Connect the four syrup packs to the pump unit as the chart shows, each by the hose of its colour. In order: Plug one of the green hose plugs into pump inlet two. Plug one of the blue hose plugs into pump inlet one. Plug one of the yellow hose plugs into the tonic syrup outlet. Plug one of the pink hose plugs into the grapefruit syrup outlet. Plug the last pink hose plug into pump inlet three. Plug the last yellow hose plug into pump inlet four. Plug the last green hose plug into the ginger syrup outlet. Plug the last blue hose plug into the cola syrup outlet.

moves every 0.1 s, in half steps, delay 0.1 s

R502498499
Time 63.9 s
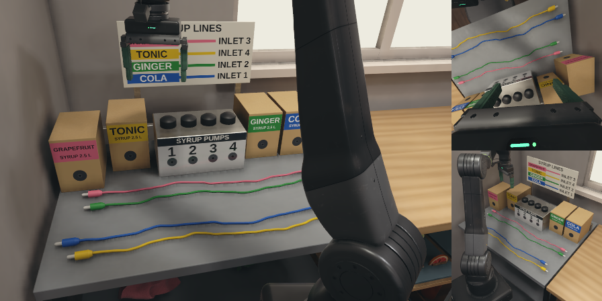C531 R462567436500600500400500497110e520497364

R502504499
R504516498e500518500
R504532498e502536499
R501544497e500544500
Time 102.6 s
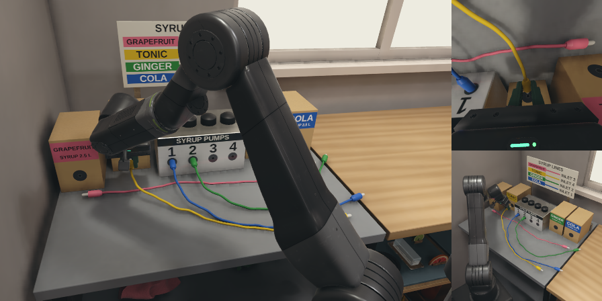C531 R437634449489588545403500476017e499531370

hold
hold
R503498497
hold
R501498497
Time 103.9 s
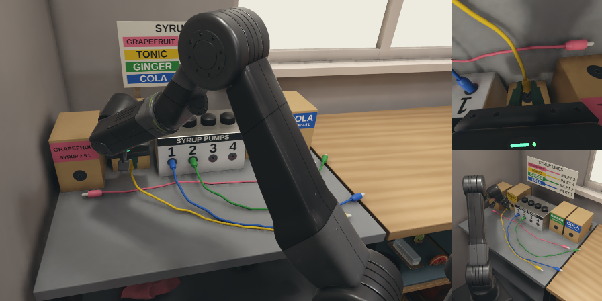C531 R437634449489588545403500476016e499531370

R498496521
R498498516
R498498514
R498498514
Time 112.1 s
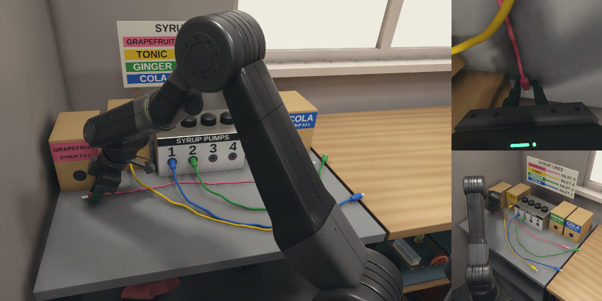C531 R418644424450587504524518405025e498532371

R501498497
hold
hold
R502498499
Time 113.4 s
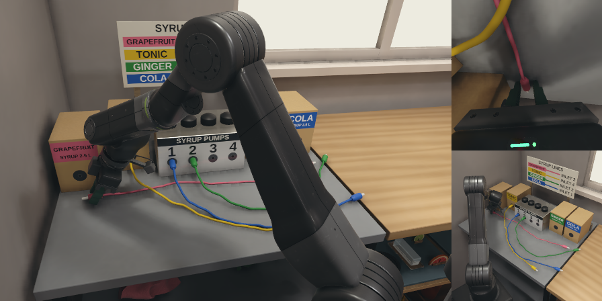C531 R418644423450587503524517404017e498532371

hold
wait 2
R501490497500504500500
R500480496497512499500
R499464494496520500500
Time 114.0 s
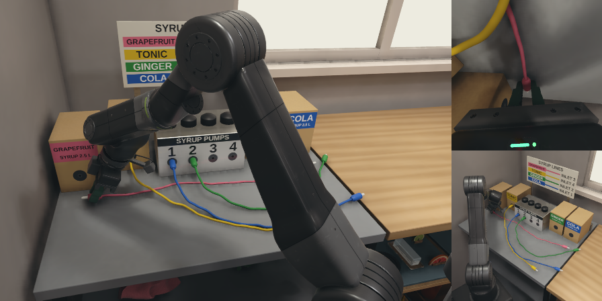C531 R418642423451587505520516403017e499531370

R499454492496528500500
R498458490496534500500
R496466491493536499500
R496480495493536499500
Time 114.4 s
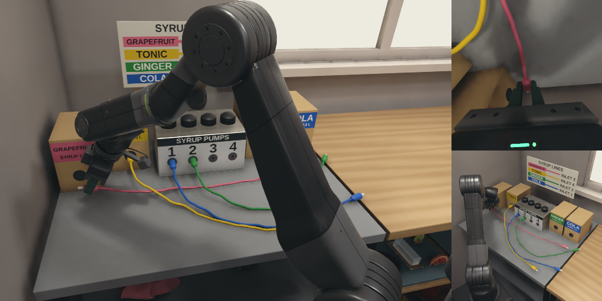C531 R417634421453588512496512401017e501528364

R495490498494536501500
R495496498495536502500
R497496497493536503500
R497496497493536503500
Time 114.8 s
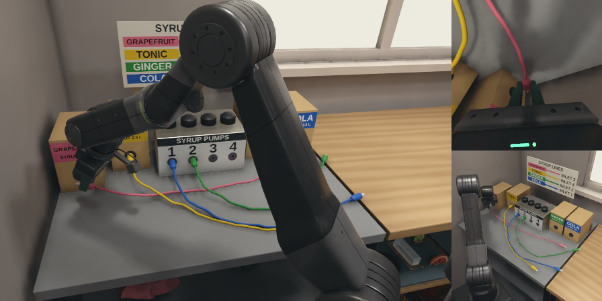C531 R416632421457588520470506405017e500527361

R497496497493536503500
R495498498495536502500
R495498498495536504500
R497498497494536505500
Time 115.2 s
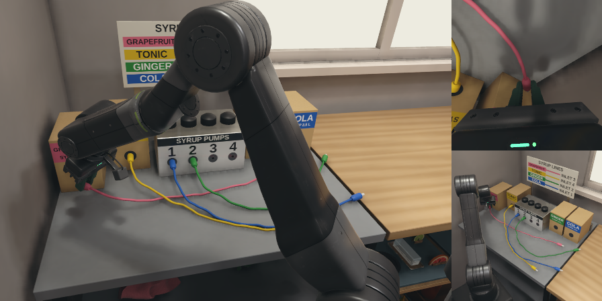C531 R415632421461588527445501416017e499528359

R497496499494536505500
R497496499495536504500
R497498497496536506500
R495498498496538506500
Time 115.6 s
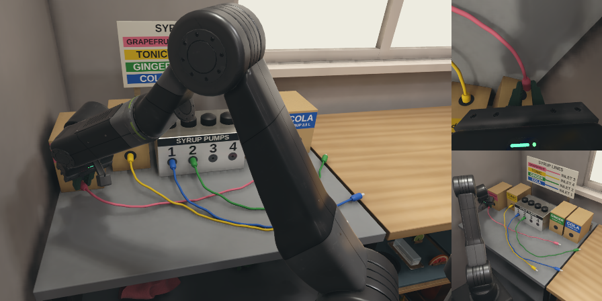C531 R414632420466588533425496434017e497529358

R495498498496538506500
R496500500496536506500
R496502502497536508500
R495504504497534508500
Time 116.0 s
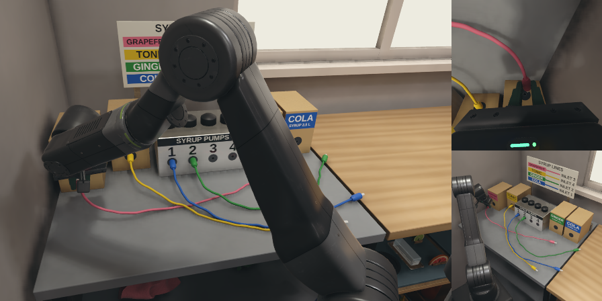C531 R412632421472588539410490458017e494530357

R496506506496530506500
R496506506497524503500
R499502503499516503500
hold
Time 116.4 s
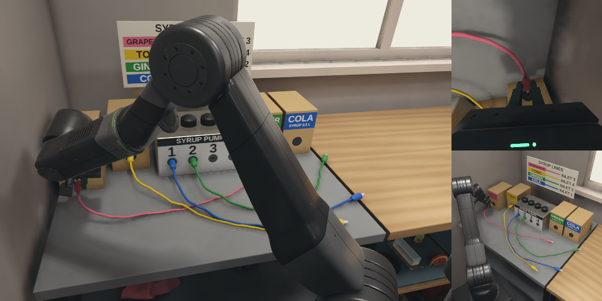C531 R411633422477587543404487475017e491532357

hold
hold
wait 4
R498500510500502500500
R494500520501504502500
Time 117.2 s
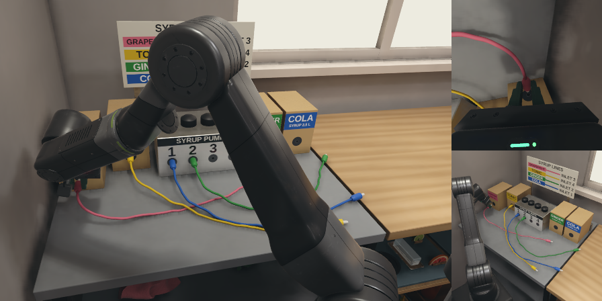C531 R411633422477587543404486476017e491533358

R495500522
R497498517
R499496512
R499498512
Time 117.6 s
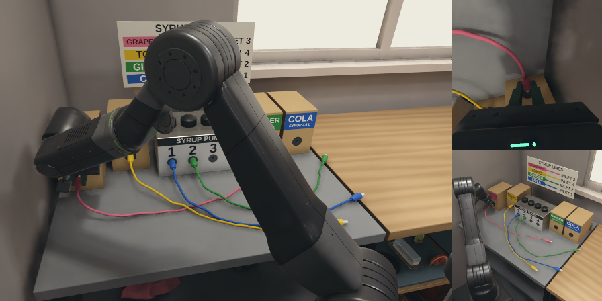C531 R410634426477587543404486477017e490534360

R500498511
R500498509
hold
hold
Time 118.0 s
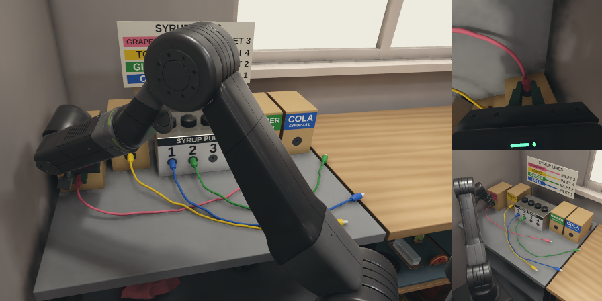C531 R409633428477587543404486477017e489535360

hold
R498500510
R497500517
R495500522
R495500522
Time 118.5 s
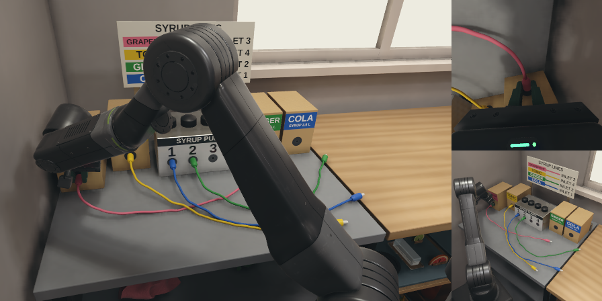C531 R409633429477588543404486477017e489536361

hold
R497500517
hold
hold
R500500504
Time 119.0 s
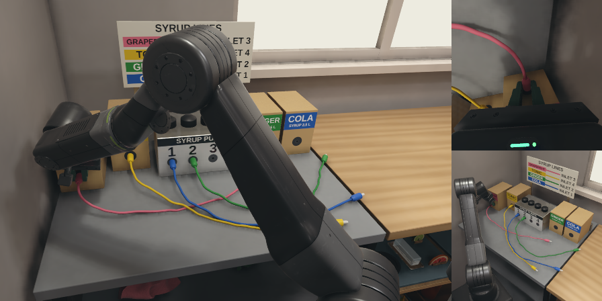C531 R409633430477588542404486477017e488536362

R501500497
hold
hold
R502498499500500500511
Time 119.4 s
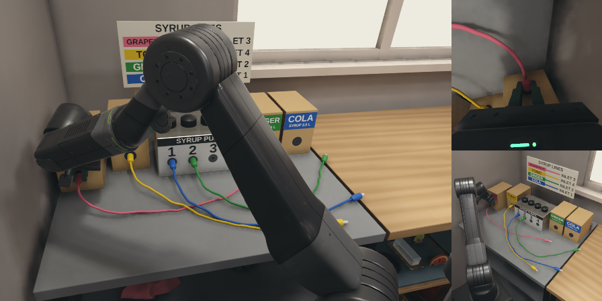C531 R409633430477587543404486477017e489536362

hold
hold
hold
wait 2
R506488493
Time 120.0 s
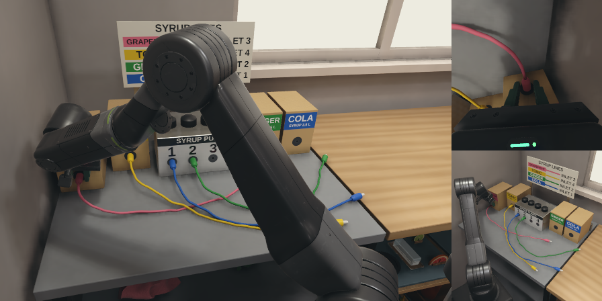C531 R409633430477587543404486477028e489536361

R510478489
R527468488500504500500
R548466494501510497500
R574474504501518497500
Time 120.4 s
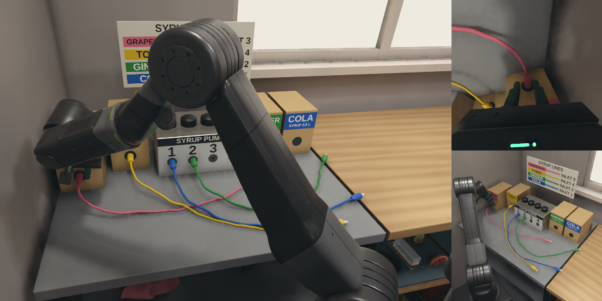C531 R413629428478587544403486479028e494531359

R592488516501524497500
R605496523499528498500
R607500524498528496500
R610500525500528496500
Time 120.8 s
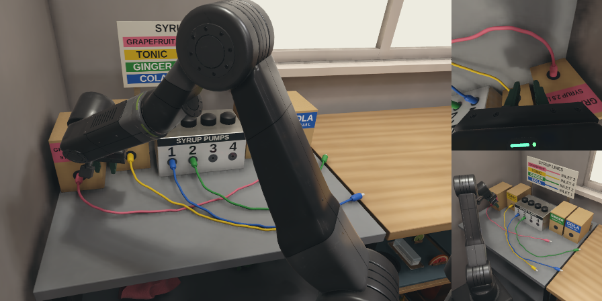C531 R433626432488588547401488497028e504525359

R609500524500530496500
R609500524500530496500
R610500525500528496500
R610498525500528496500
